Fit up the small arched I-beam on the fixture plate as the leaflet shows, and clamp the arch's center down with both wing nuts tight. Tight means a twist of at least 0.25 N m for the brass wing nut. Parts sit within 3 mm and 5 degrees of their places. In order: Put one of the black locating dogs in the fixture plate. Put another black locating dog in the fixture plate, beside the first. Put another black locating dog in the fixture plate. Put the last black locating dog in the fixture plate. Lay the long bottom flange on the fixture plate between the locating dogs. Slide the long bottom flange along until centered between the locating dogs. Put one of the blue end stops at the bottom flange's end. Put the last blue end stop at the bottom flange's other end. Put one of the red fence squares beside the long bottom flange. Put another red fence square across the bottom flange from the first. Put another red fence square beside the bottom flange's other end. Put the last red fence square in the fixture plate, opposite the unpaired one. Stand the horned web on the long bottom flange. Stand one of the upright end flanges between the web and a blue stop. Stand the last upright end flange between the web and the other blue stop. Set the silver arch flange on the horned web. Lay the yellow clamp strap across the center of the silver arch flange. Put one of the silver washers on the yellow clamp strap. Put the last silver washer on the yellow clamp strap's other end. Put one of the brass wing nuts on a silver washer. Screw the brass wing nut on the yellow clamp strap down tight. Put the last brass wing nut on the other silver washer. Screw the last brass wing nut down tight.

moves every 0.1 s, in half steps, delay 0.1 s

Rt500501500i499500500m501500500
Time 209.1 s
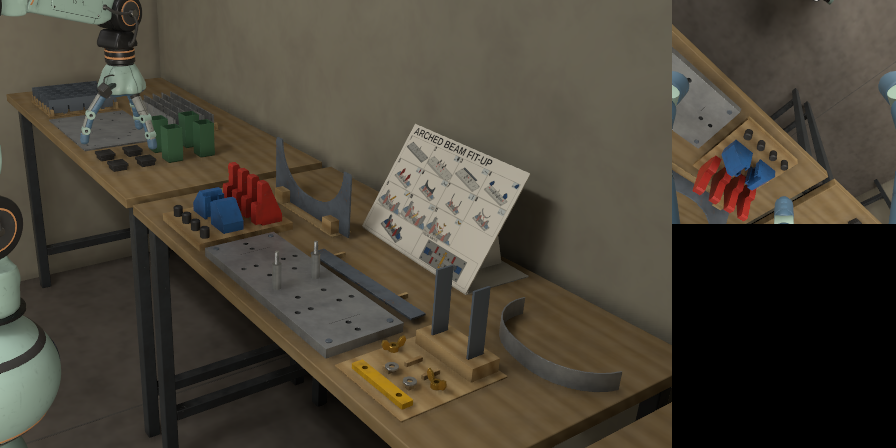C523 R393617654500600499419500559142t500418647i571541647m429541647e350542581

R503506506t500512500i490494500m510494500
R509516515
R518532529t500510499i491495499m509495499
R526548542500498500500t500507499i491495499m509495499
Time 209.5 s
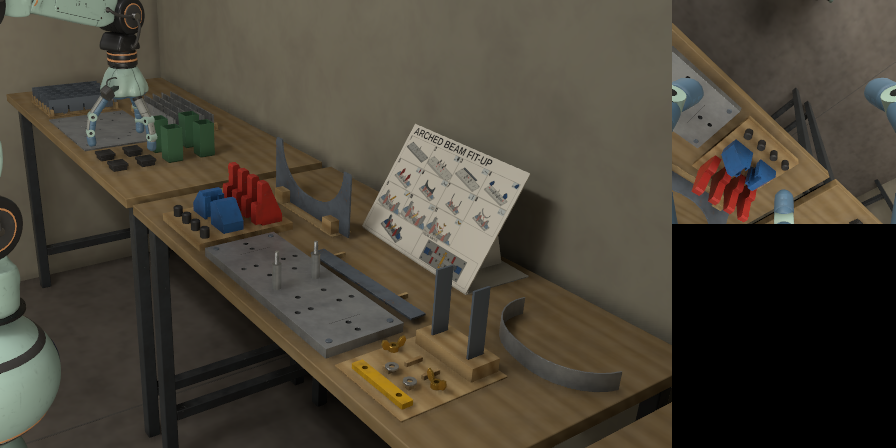C523 R394620657500600499419500559125t500429647i561535647m439535647e351542583

R532564555500496500500t500506500i490495500m510495500
R538576564500496500500t500505500i490494500m510494500
R543582569502494500500t500506500i489494500m511494500
R543584571502494498500t500507500i490494500m510494500
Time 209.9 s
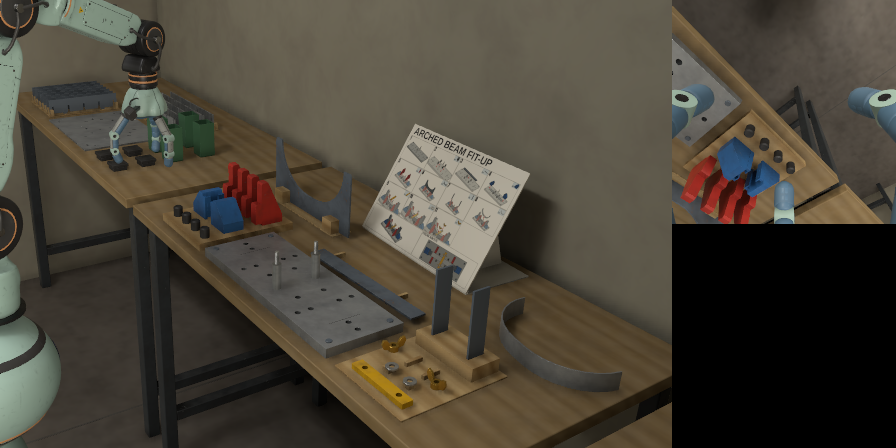C523 R402634669499600498418500557103t500437647i550529647m450529647e359545597

R543582571502494498500t500508500i490494500m510494500
R544582573502494500500t500508500i490494500m510494500
R543584571502494500500t500509500i490494500m510494500
R545584571504492497500t500509500i490494500m510494500
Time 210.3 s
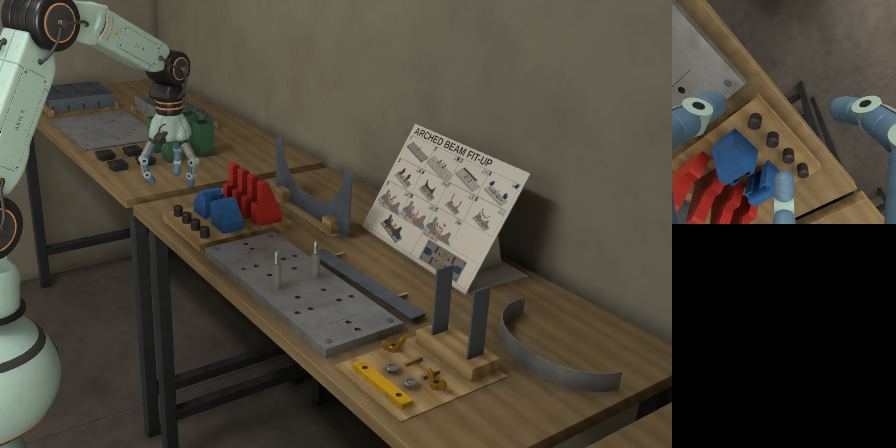C523 R412652685499600498415500553078t500446646i538522647m462522647e370554615

R545584569504492497500t500511500i490494500m510494500
R542586566502490500500t500512500i496497500m504497500
R534586555502490500500t500512500i496498500m504498500
R524580540504490497500i499500500m501500500
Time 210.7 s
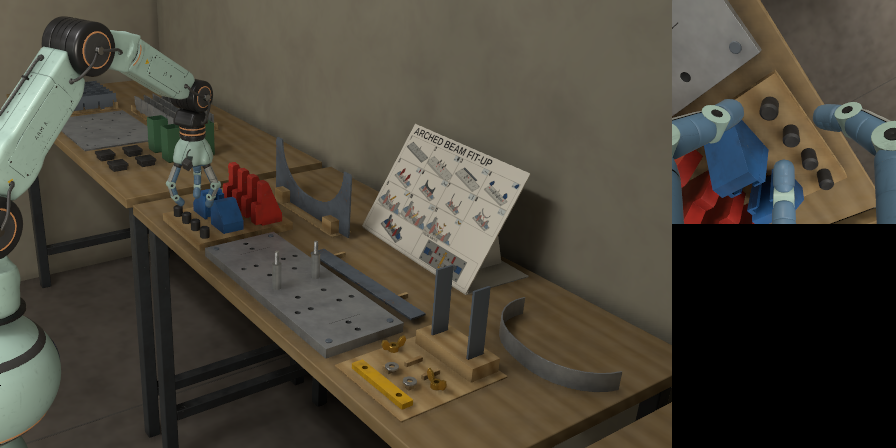C523 R421671699499600499412500547055t500460647i529516647m471516647e381569632

R514566524504492497500t500508498i486492496m514492496
R506546509t500504500i499499500m501499500
R502526502502498500500t500509498i489494496m511494496
R500510500t500501501i506503502m495503502
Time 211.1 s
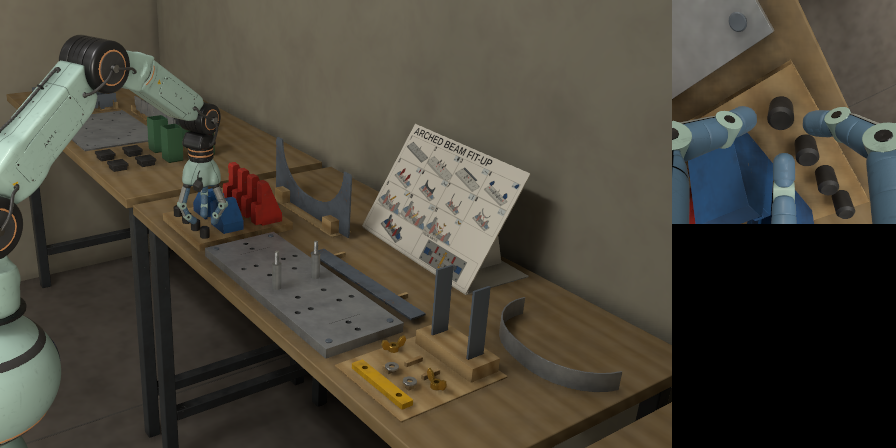C523 R424684704500600500410500543039t500469646i522513645m478513645e385578639

Rt500499501
Ri507504502m493504502
Rt500500501i500500501m500500501
R502506500500498500500t500505500i496498500m504497500
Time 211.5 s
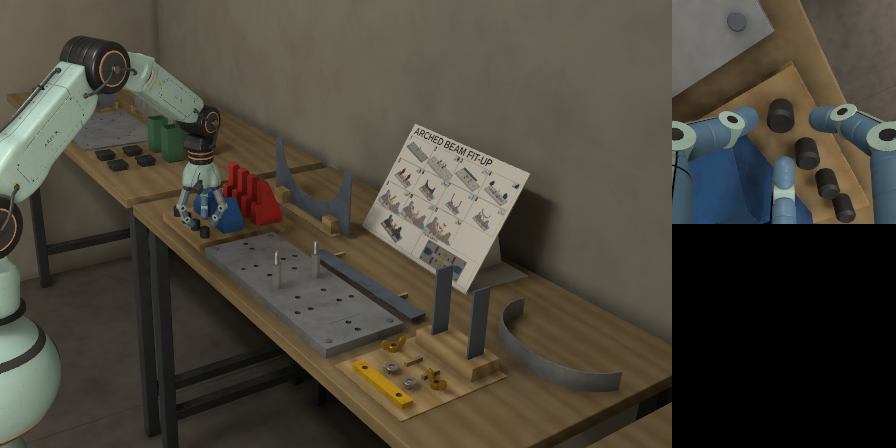C523 R424685704500600500410500543044t500470647i526515647m474515647e385579640

R504516499498498500500
R506526499t500506500i495497500m505497500
R504530499t500505500i495497500m505498500
R500524498t500505500m505498500
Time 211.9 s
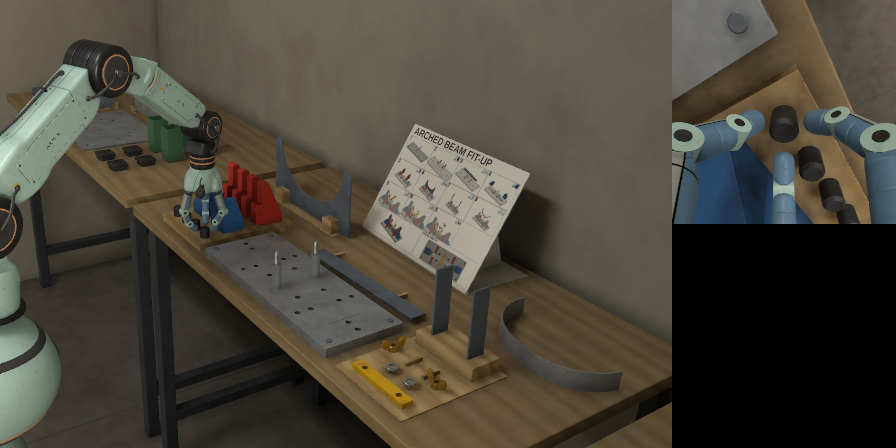C523 R425689704500600499409500542032t500476647i521512647m479512647e386581641

Rt500505500i495497500m505497500
R500502500t500505500i495497500m505497500
Rt500505500i495497500m505497500
Rt500501499i499499499m501499499
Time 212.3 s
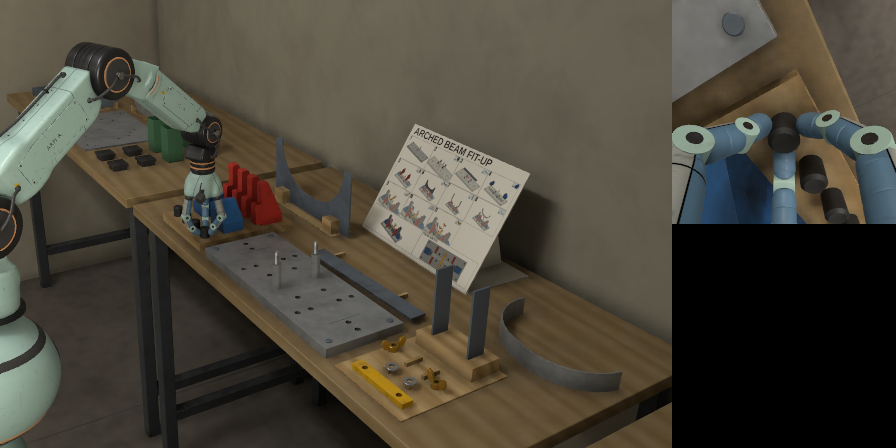C523 R425691704500600499409500542021t500481647i517510647m484509647e387582642

Rt500513493i483490489m517490489
Rt500525485i469482476m531482476
R500490500t500532479i462479467m537478466
R500476500i463479468m536479468
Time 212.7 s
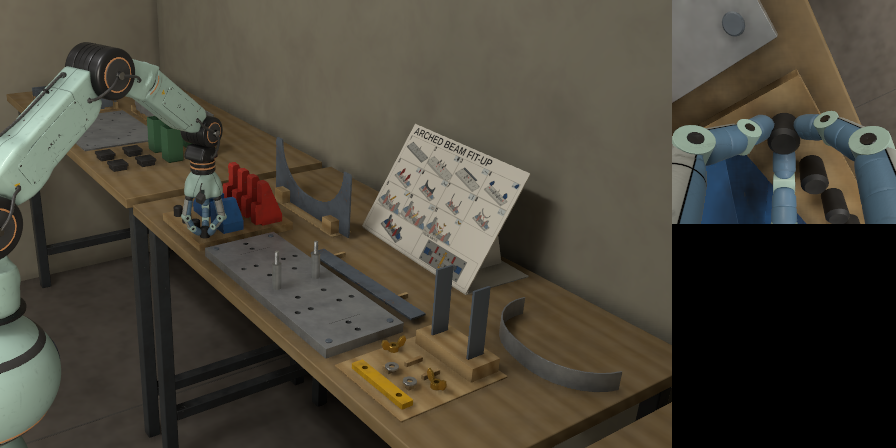C523 R425691704500600499409500542017t500483646i515508646m486508646e387582642

R504464497500508500500t500530480
R511458492500520500500
R532456474500526500500
R556456449500528500500
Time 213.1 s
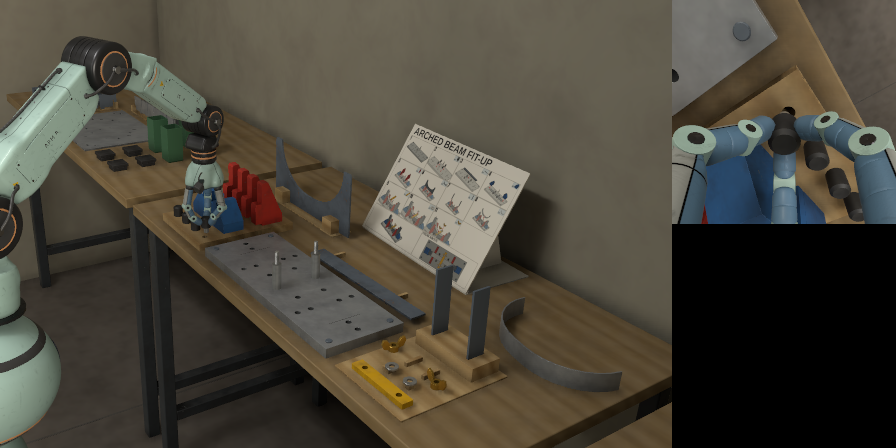C523 R427683702500600499414500550017t500484645i514509646m487508646e386579639

R573458432500526500500
R579462423500520500500
R582468416500518500500
R582470412500516500500
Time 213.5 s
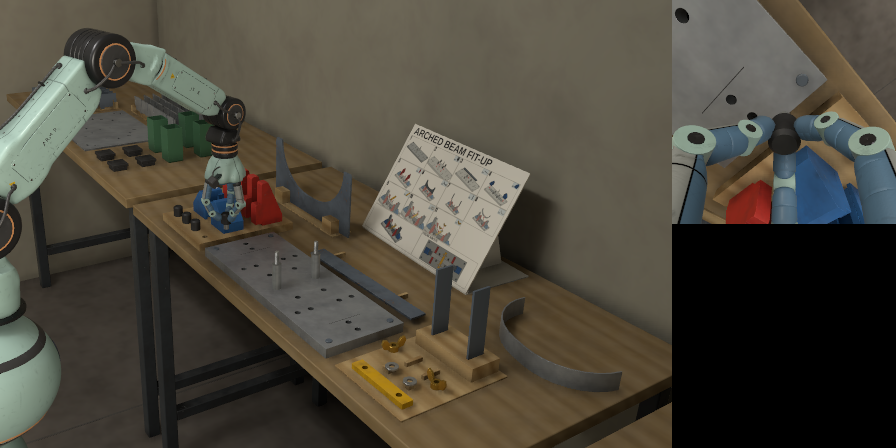C523 R442674687500600500424500565016t500484645i514509646m487508646e390573631

R580474414500514500500
R582476414500512500500
R582478414498512500500
R582480414498512498500
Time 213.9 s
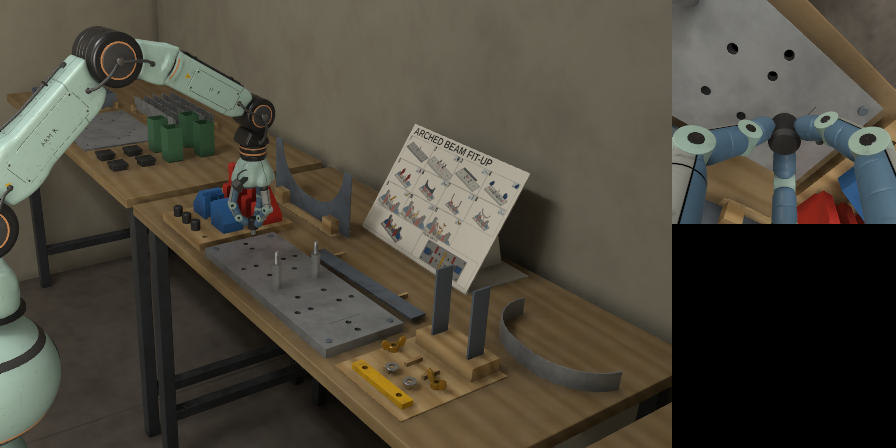C523 R460669668499600501431499573016t500484645i514509646m487508646e397571621

R586482415498512498500
R587484421500512500500
R594490426500512500500
R596498434500510498500
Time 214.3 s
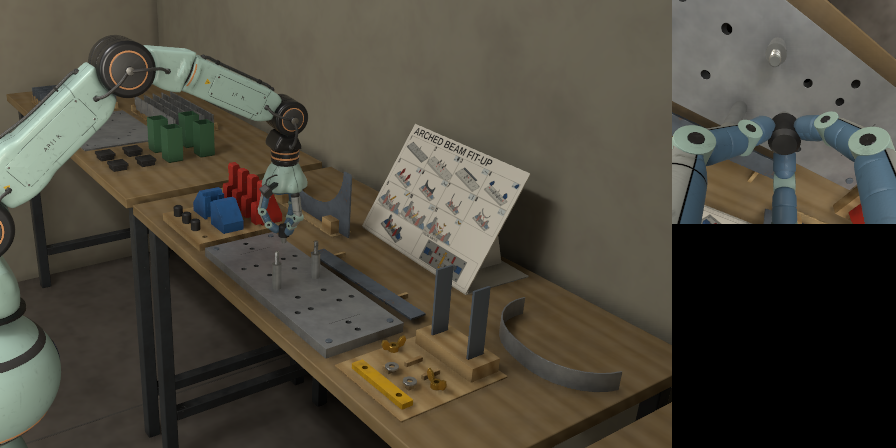C523 R479665650499600501438499579016t500484645i514509646m487508646e405573613

R585518452500508498500
R570540469
R550562485
R531576494500502498500
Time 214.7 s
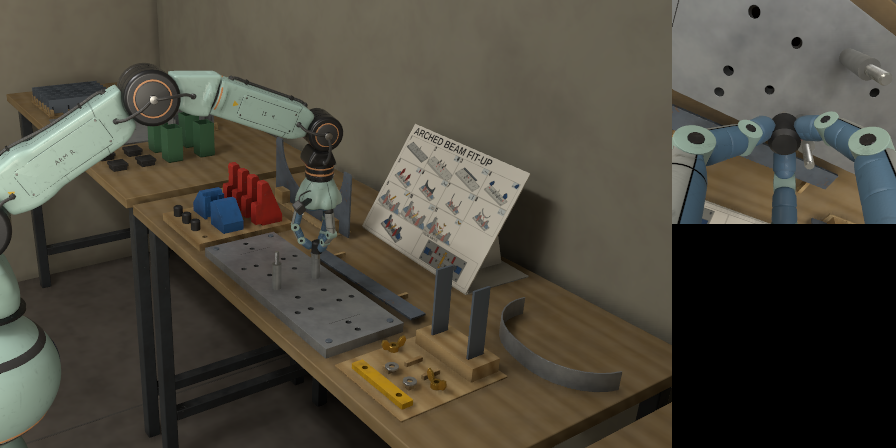C523 R496671640499600501442499581016t500484645i514509646m487508646e417584610

R514570498
R504552499
R500528500
R500510500
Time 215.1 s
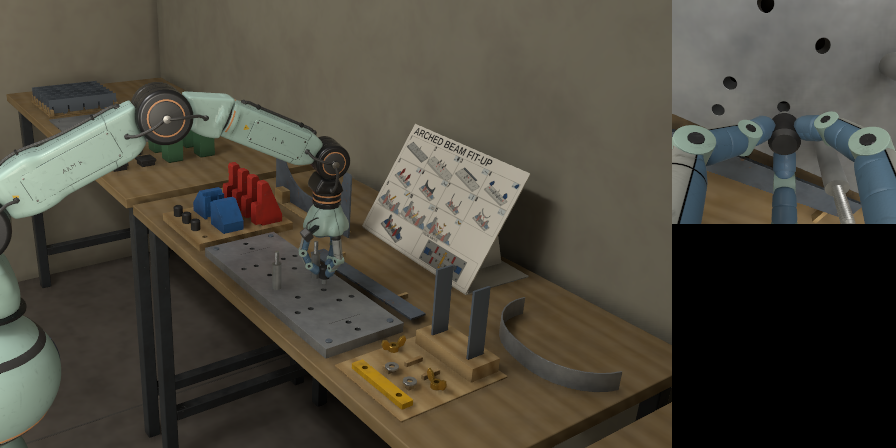C523 R499683640500600501443499582016t500484645i514509646m487508646e422593610

hold
hold
R500500500
R500506498502500500500i464477468
R499514496502500502500
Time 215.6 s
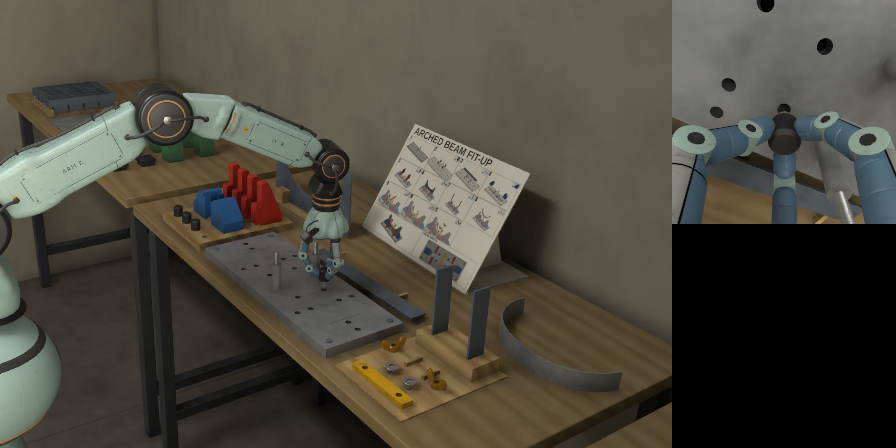C523 R499685640500600501443499582016t500484645i514509646m487508646e423594611

R499520496502500502500
R500524498
R500522500
R500518500
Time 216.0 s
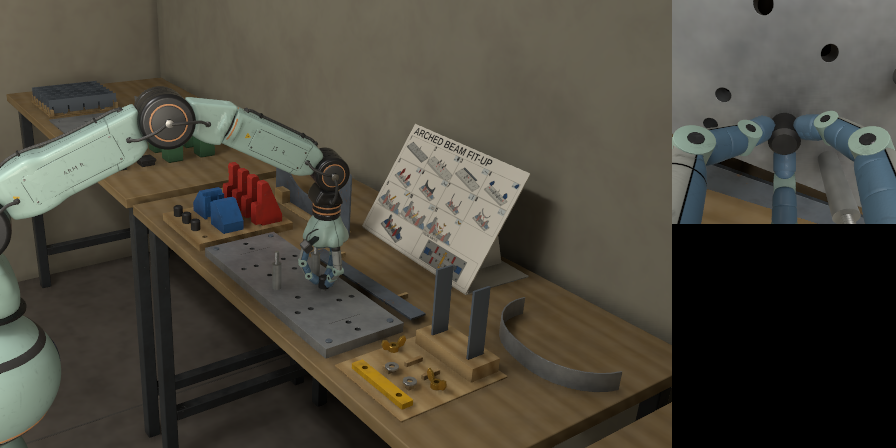C523 R499690639499600502443498582016t500484645i515508646m487508646e424595610

R498510500
hold
hold
R500502500t500523486i471482478m529483478
R500498500t500508496i489493494m511493494
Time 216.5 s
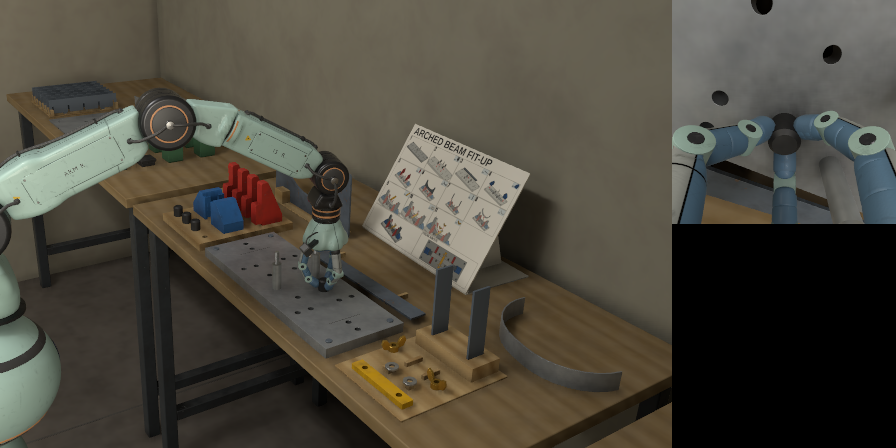C523 R499691639500600502443498582016t500484645i515508646m487508646e424596610

R500488500t500499500i501500500m499500500
R500474500t500497500i502502500m497502500
R498446500t500496500i503502500m496502500
R496420503t500487500i510506500m488507500
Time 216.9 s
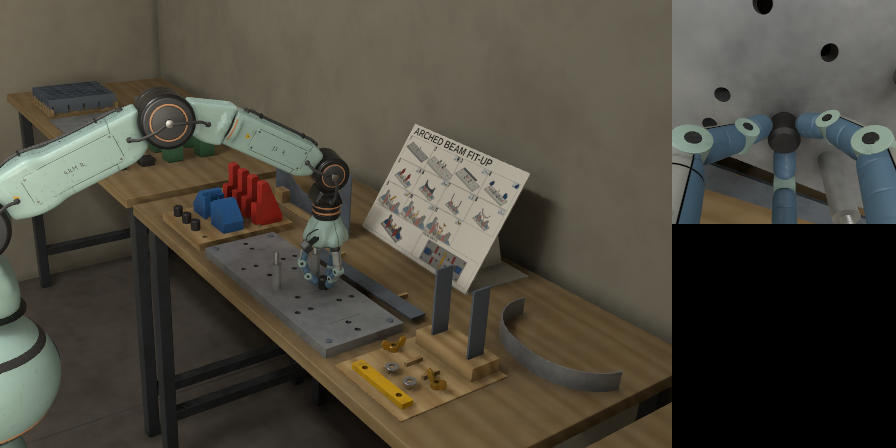C523 R499688639499600502443498582022t500481646i517509646m485509646e423595610

R487404506i510506500
R474400515t500493500m492504500
R458416526500498500500i503502500
R441442535500496502500t500500501
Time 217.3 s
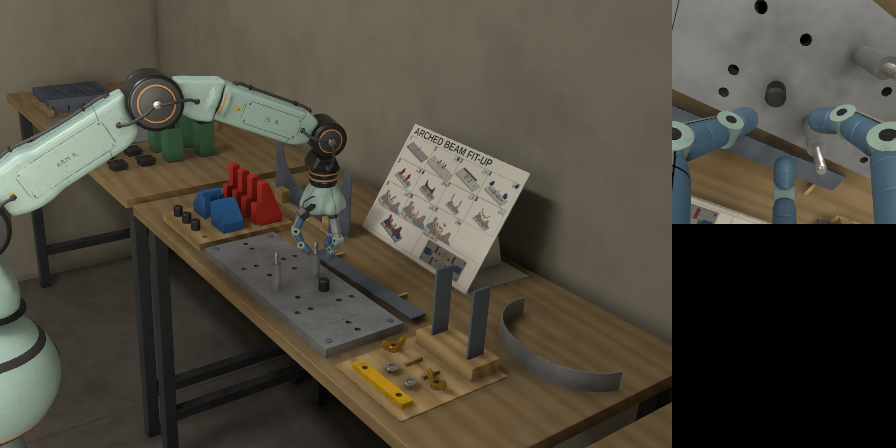C523 R496669641500600502443498582045t500469646i526515646m474515646e418585609

R423472546500494502500
R410498555498490500500
R402512563498486500500
R400518565498482502500
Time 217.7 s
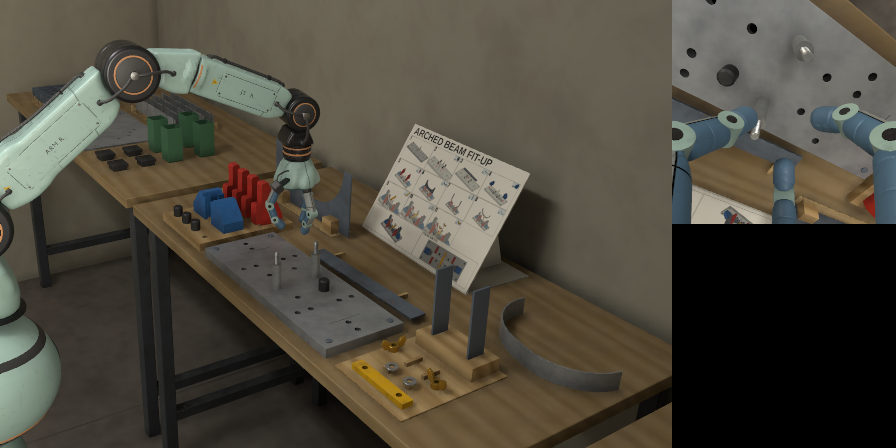C523 R480661650500600502439498579046t500469647i527516646m473515646e406573612

R402514566498478502500
R403510572500474500500
R406506576500472500500
R409506580498470500500
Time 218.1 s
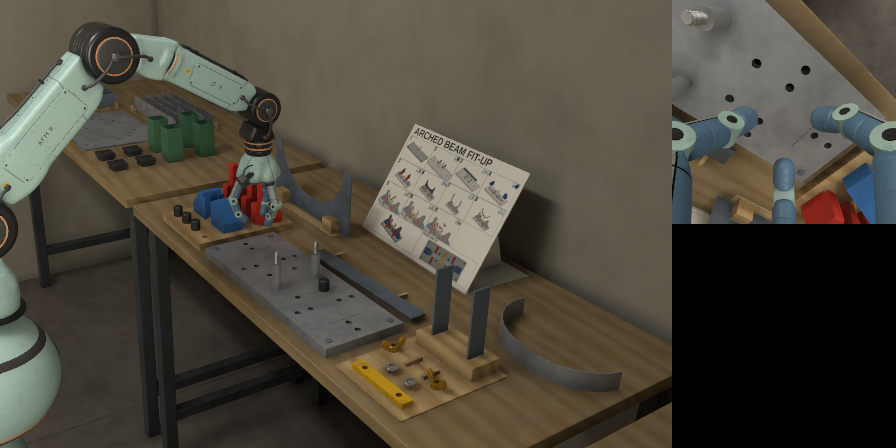C523 R459665665500600501427499568046t500469647i527516646m473515646e395567618

R413512583498472500500
R418516586500476502500
R420524588500480502500
R425530591500484500500
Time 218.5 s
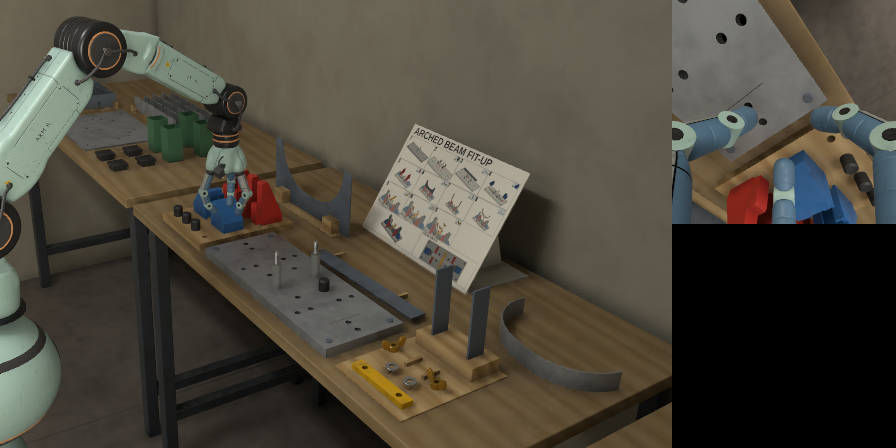C523 R440667683500600499414500552046t500469647i527516646m473515646e388567625

R431536592500490500500
R436540587500494502500
R445544577502494502500
R455540567502496500500
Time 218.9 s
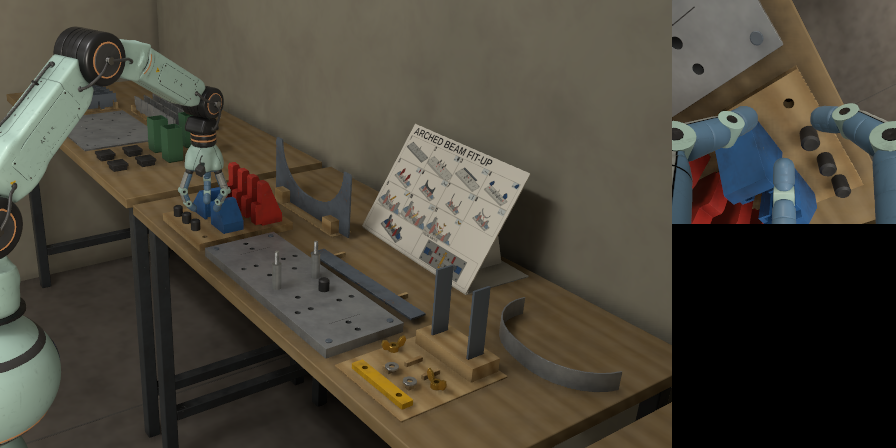C523 R425675703500600498410500544046t500469647i527516646m473515646e384575637

R470532546
R483526528
R494514511
R498504502
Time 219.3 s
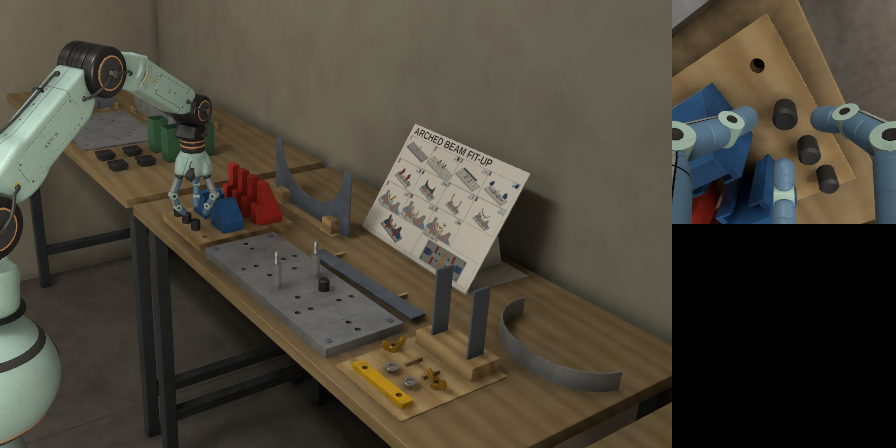C523 R417682714500600499409501542046t500469647i527516646m473515646e382583645

hold
hold
R502508500t500506500i497498501m503498501
R502518500
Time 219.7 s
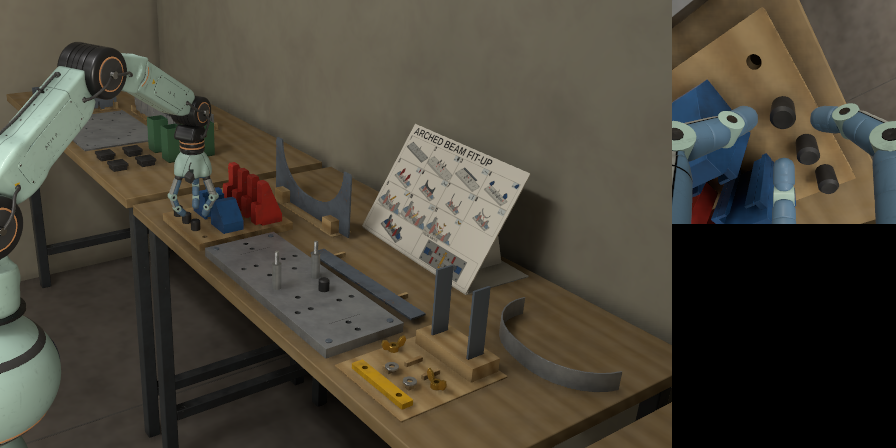C523 R417683714500600499409500542045t500469647i527516646m473515646e382583645

R502528498t500506499i496498500m504498500
R502534498t500506500i495497500m505497500
R500532500t500505500i495497500m505497500
R500524500t500504500i495497500m505497500
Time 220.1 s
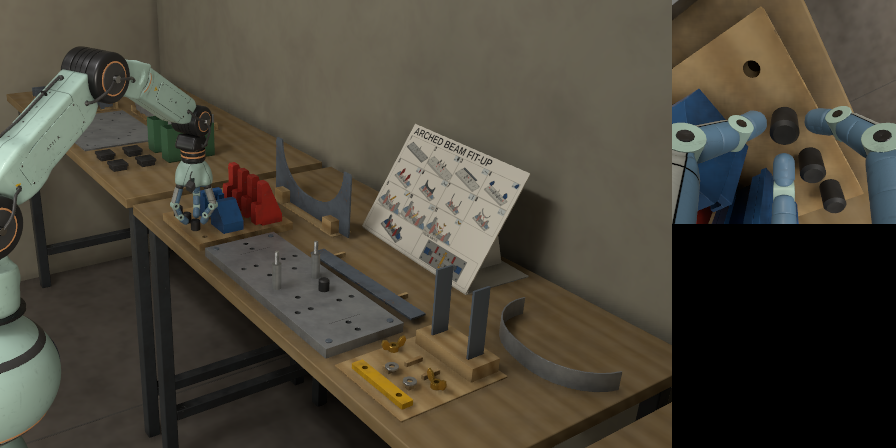C523 R418689714500600499409500543033t500478647i522513647m478513647e383585646

Rt500505500i495497500m505497500
Rt500505500i495497500m505497500
R500500500t500505500i495497500m505497500
Rt500500499i495497500m501499500
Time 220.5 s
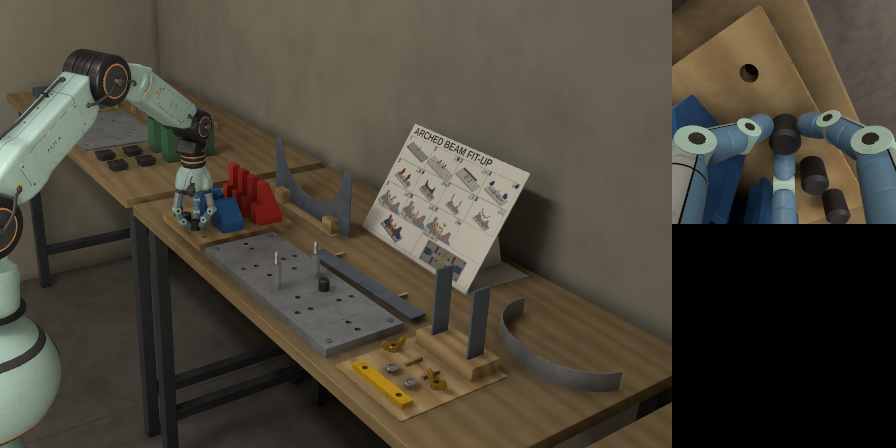C523 R418691714500600499409500543021t500483647i517510647m483510647e383587647

Rt500512494i485491491m516491491
Rt500524486i471483478m529483478
R500498500t500525485i470483476m531483476
R500484500t500523487i473485480m529484480
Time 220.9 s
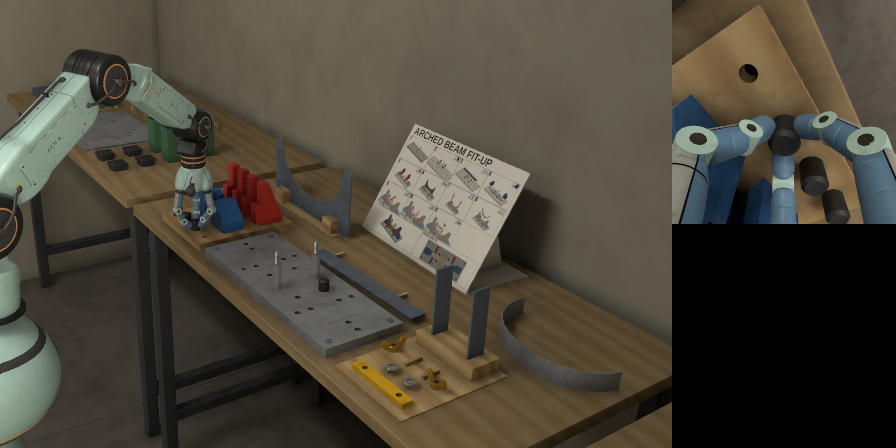C523 R418691714500600499409500542017t500484646i514508646m485508646e383587647

R502470500
R506456491500504502500i473484480
R512448476500510502500t500524486i471483478m530484477
R523446449500518500500t500526484i468481474m534482474
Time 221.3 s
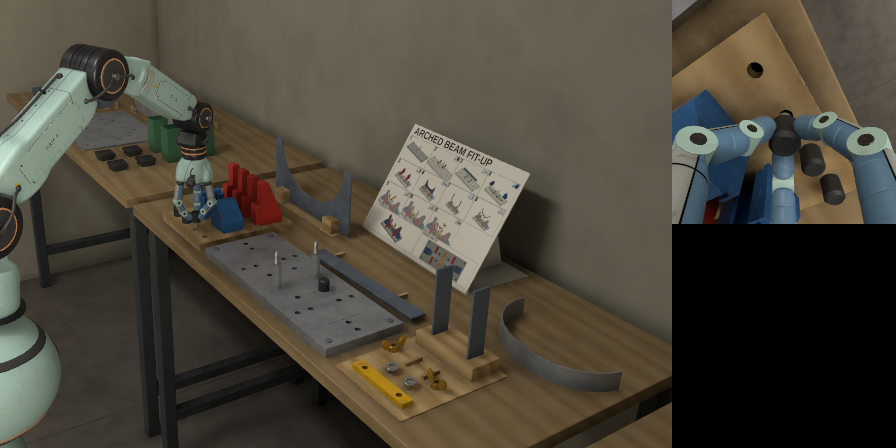C523 R418684713499600499411499545017t500485646i514508646m484508646e383584645

R535450427500524500500t500529481i465480470m536480469
R544452409500530500500t500530480i464479468m538479467
R549454402500532500500i464479467
R551458399500532500500
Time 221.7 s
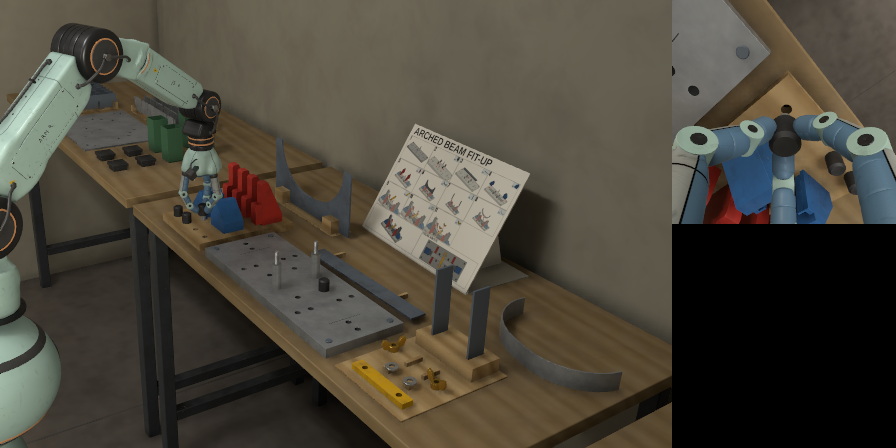C523 R426673696499600500421499561016t500485645i514508646m485508646e384572634

R553462397498532500500
R556466394498530500500
R558470394498528500500
R557474398498526500500
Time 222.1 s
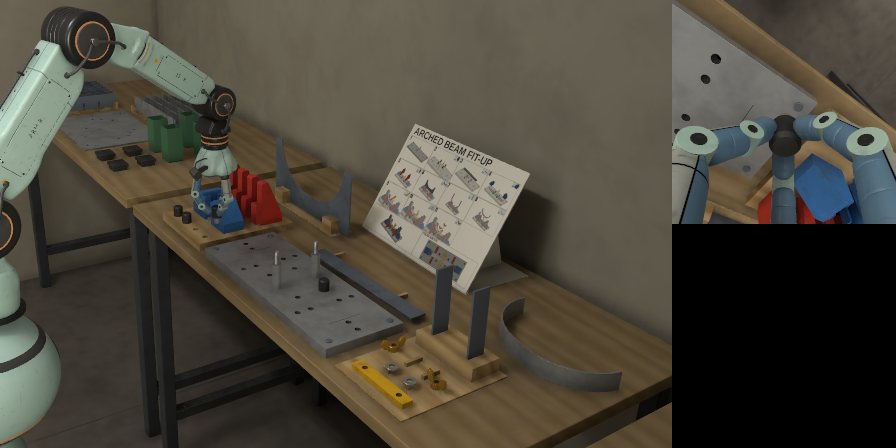C523 R438665673499600501437499578016t500485645i514508646m485508646e385562620

R560476396498526500500
R563478397498524498500
R565484401498520498500
R572492404500516500500
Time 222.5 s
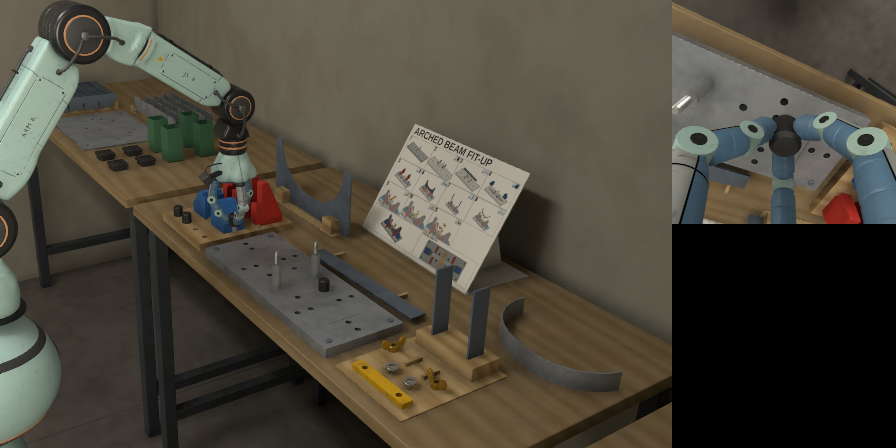C523 R451660651500600501453499588016t500485645i514508646m485508646e386558609

R577500407500514500500
R583514420498512498500
R588530435498510498500
R587554462498508500500
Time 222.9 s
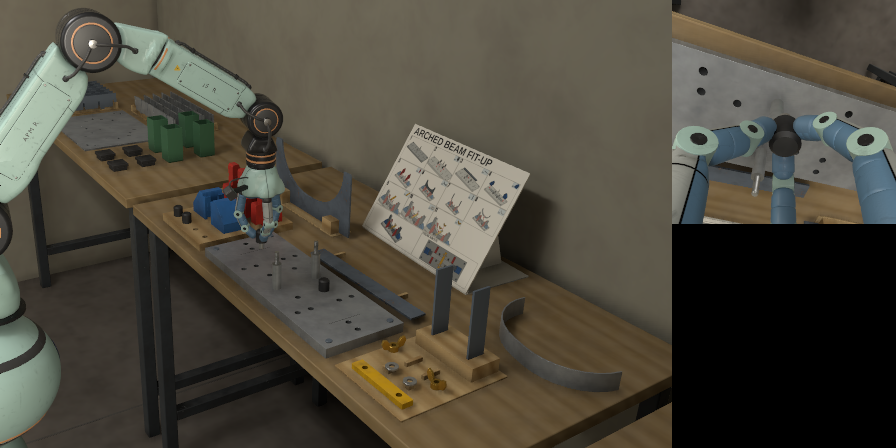C523 R468662632499600501462499592016t500485645i514508646m485508646e394560603

R581572487500506498500
R564582505500504498500
R543578513
R522562510
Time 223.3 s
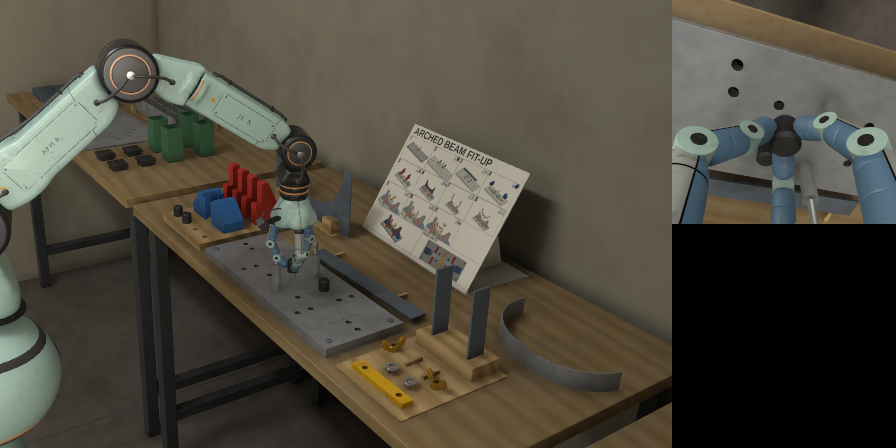C523 R484677629499600501466499594016t500485645i514508646m485508646e410573604

R507542507
R501520504
hold
hold
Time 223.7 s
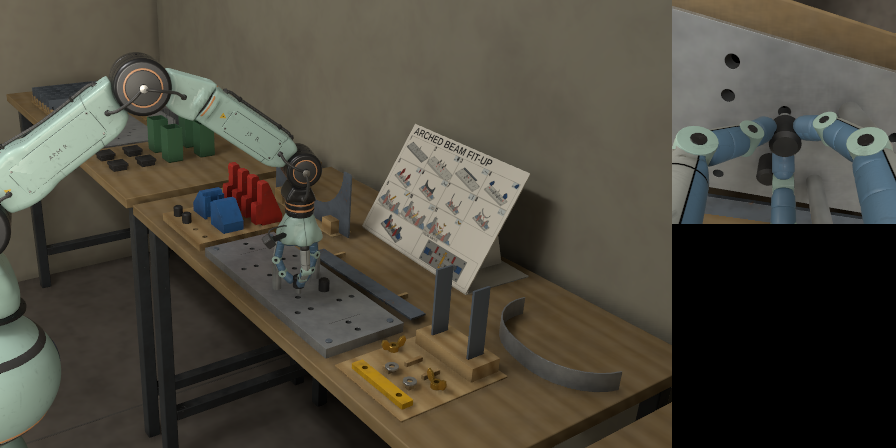C523 R486685630499600501466499594016t500485645i514508646m485508646e414579606

hold
R500508500504500499500
R500516498506500499500
R499520496
R500524498
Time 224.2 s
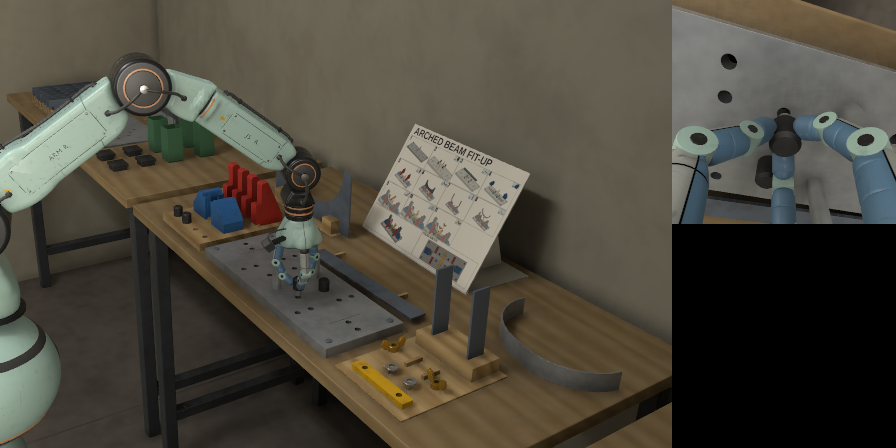C523 R486686630500600503466497594016t500485645i514508646m485508646e415579606

R500524500
R500520502
hold
R500506500
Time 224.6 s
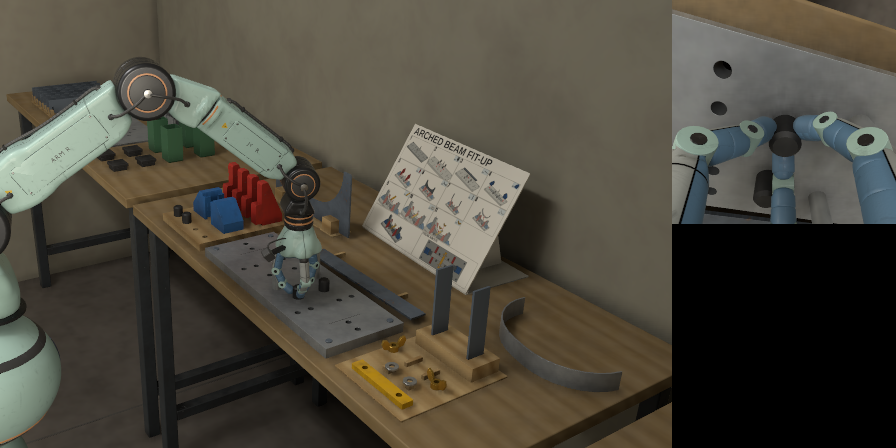C523 R486691630500600503466497594016t500485645i514508646m485508646e416581606

R500506500
Rt499529481m538480466
Rt500522487i471482478m531484477
R500504500t500508496i489493494m512494494
R500498500500500502500t500499500i501500500m499500500
R500490500t500497500i502501500m498501500
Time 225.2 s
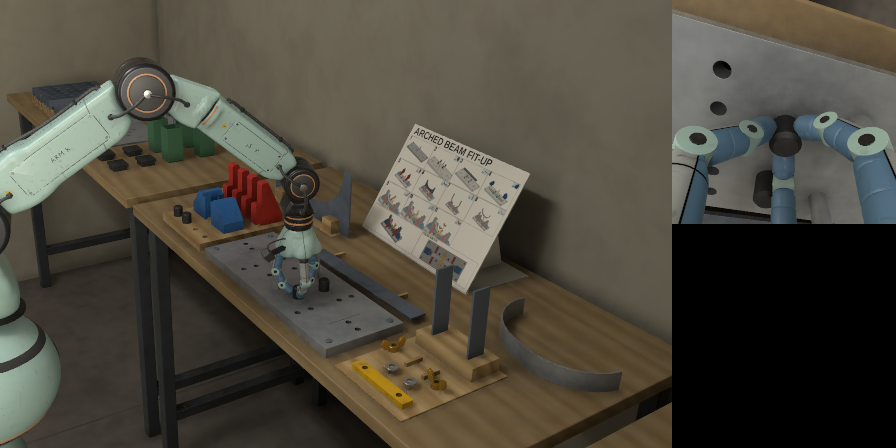C523 R486691630500600503466497594018t500484645i515509646m484509646e416581606

R500476500t500496500i504502500m496502500
R498450500500492500500t500486500i511507499m489507499
R494428501500482500500t500486501i512507500
R481414506498472500500t500491501i508504500m493504500
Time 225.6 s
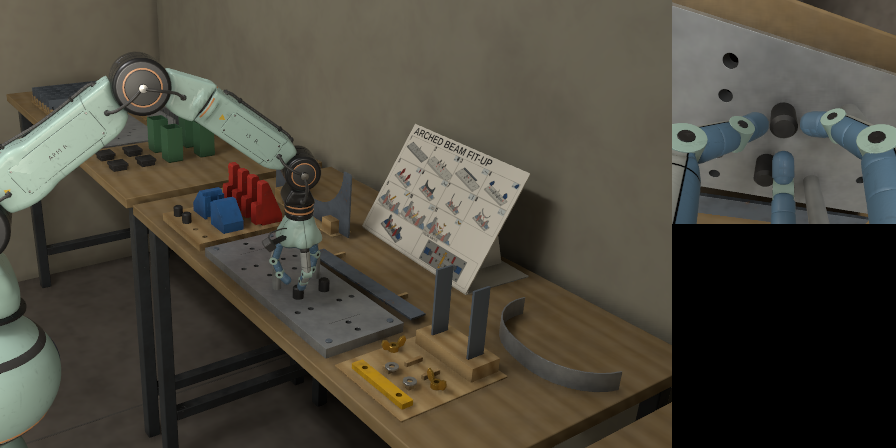C523 R485683630499600503462497592035t500475646i522513646m477513646e414578605

R465408510498466500500
R441418523498466500500
R423438536498470500500m501500500
R412462553498474500500
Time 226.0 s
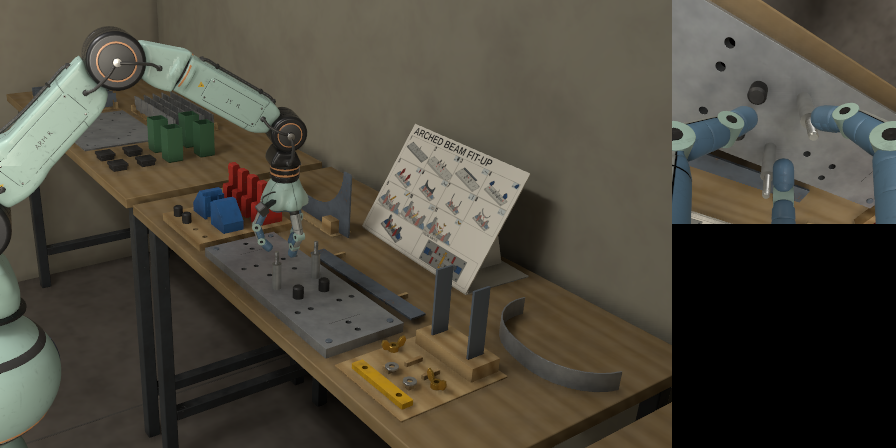C523 R475665633499600502441498581047t500469647i527516646m472515646e404567604

R408478565498476500500
R410490575498478502500
R413496583498480502500
R420502586500482500500
